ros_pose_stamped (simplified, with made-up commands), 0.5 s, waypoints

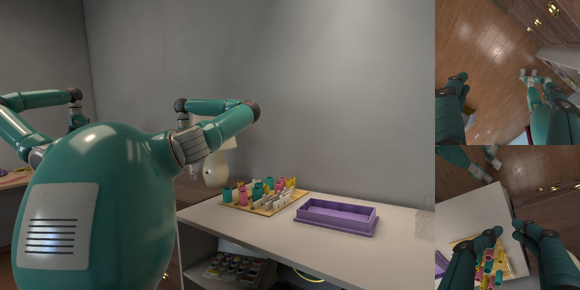R 406 -117 213, -1 -1 -100, 77 64 -1, 15, tips 0 -16 145, 12 15 147, -12 15 147. L 376 379 300, 0 0 -100, 0 -100 0, 126, tips 0 75 145, 12 -74 147, -12 -74 147. Base. Camera -668 -456 404, 98 18 -12, 17 -98 -7
right_pose: {position: {x: 0.4060, y: -0.1165, z: 0.2129}, orientation: {x: -0.422, y: -0.907, z: 0.006, w: 0.001}}
right_gripper: {position: 0.0146}
right_thumb: {thumb_x: 0.0000, thumb_y: -0.0163, thumb_z: 0.1453}
right_index: {index_x: 0.0115, index_y: 0.0153, index_z: 0.1468}
right_middle: {middle_x: -0.0115, middle_y: 0.0153, middle_z: 0.1468}
left_pose: {position: {x: 0.3760, y: 0.3788, z: 0.2998}, orientation: {x: 1.000, y: 0.001, z: 0.001, w: 0.001}}
left_gripper: {position: 0.1261}
left_thumb: {thumb_x: 0.0000, thumb_y: 0.0751, thumb_z: 0.1454}
left_index: {index_x: 0.0115, index_y: -0.0741, index_z: 0.1465}
left_middle: {middle_x: -0.0115, middle_y: -0.0741, middle_z: 0.1465}
base: {forward: 0.0000, left: 0.0000, turn_left: 0.000}

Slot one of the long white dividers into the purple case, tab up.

right_pose: {position: {x: 0.4339, y: -0.2294, z: 0.2130}, orientation: {x: -0.711, y: -0.703, z: 0.010, w: -0.001}}
right_gripper: {position: 0.0147}
right_thumb: {thumb_x: 0.0000, thumb_y: -0.0163, thumb_z: 0.1456}
right_index: {index_x: 0.0115, index_y: 0.0152, index_z: 0.1470}
right_middle: {middle_x: -0.0115, middle_y: 0.0152, middle_z: 0.1470}
left_pose: {position: {x: 0.3761, y: 0.3788, z: 0.2997}, orientation: {x: 1.000, y: 0.000, z: 0.001, w: 0.000}}
base: {forward: -0.0001, left: 0.0000, turn_left: 0.000}
